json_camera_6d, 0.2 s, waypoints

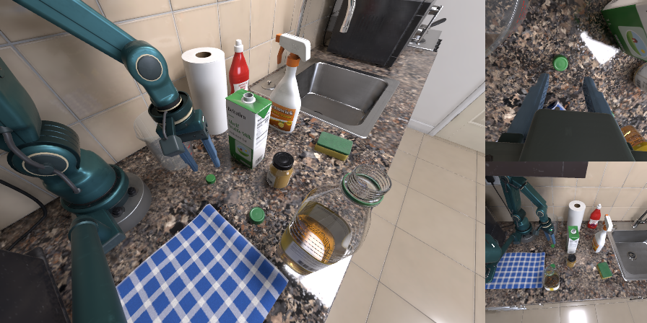R -89 6 414, 17 59 79, 98 -19 -7, 44. Camera 1311, 0 -64 -77
{"arm": {"position": [-0.089, 0.006, 0.414], "rotation": [-0.109, -0.788, 0.606, 0.979, -0.190, -0.072], "gripper": 0.044}}

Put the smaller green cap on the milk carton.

{"arm": {"position": [-0.095, 0.006, 0.417], "rotation": [-0.187, -0.775, 0.604, 0.969, -0.247, -0.016], "gripper": 0.044}}
